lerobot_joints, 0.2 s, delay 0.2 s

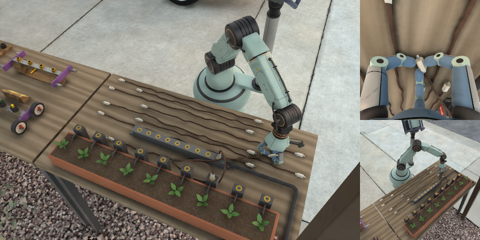R joints -49 22 95 -13 55 77, 337 376 853, 3 -1 -100, 93 -36 3, 19, tips 0 -17 132, 16 8 133, -15 7 132. Torso joints 123. Base. Camera 1095 350 1908, -57 -30 -77, -43 90 -3
{"j1.pos": -49.1, "j2.pos": 22.1, "j3.pos": 95.1, "j4.pos": -13.2, "j5.pos": 55.0, "j6.pos": 77.5, "grip.pos": 13, "thumb_x.pos": 0.0, "thumb_y.pos": -17.3, "thumb_z.pos": 131.9, "index_x.pos": 16.1, "index_y.pos": 8.2, "index_z.pos": 132.9, "middle_x.pos": -14.8, "middle_y.pos": 7.1, "middle_z.pos": 132.3, "t1.pos": 122.9, "forward.pos": 0.0, "left.pos": 0.0, "turn_left.pos": 0.0}

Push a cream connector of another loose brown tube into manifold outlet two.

{"j1.pos": -49.1, "j2.pos": 22.1, "j3.pos": 95.1, "j4.pos": -13.2, "j5.pos": 54.9, "j6.pos": 77.5, "grip.pos": 27, "thumb_x.pos": 0.0, "thumb_y.pos": -27.3, "thumb_z.pos": 132.9, "index_x.pos": 23.1, "index_y.pos": 13.2, "index_z.pos": 132.9, "middle_x.pos": -23.8, "middle_y.pos": 13.1, "middle_z.pos": 133.3, "t1.pos": 122.9, "forward.pos": 0.0, "left.pos": 0.0, "turn_left.pos": 0.0}
